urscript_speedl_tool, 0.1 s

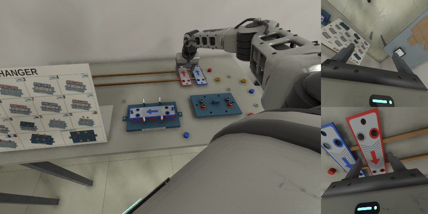R 136 480 630, -2 98 18, -100 0 -9, 74. L -516 -23 8, 0 100 0, -81 0 -59, 110. Base. Head -36 52. Camera 1329, 0 79 61, 100 0 0

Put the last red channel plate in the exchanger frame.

speedl(in_tool([0.004, 0.002, 0.008, 0.00, 0.00, 0.00]), a=5) # right
rq_move(83) # right
speedl(in_tool([0.000, 0.000, 0.000, 0.00, 0.00, 0.00]), a=5) # left
rq_move(0) # left
set_base([0.000, 0.000, 0.00])
set_head([0.00, 0.00])
